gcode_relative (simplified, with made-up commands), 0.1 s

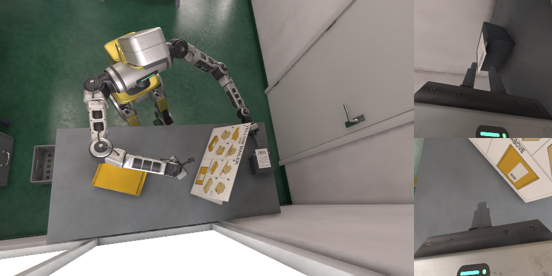R 537 -93 122, 0 34 -94, 100 2 0, 0. L 697 365 78, 97 -19 -16, -15 3 -99, 28. Base. Camera 637 -280 1268, -12 33 -94, 61 77 19

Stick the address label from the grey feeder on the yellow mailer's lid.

G4 P0
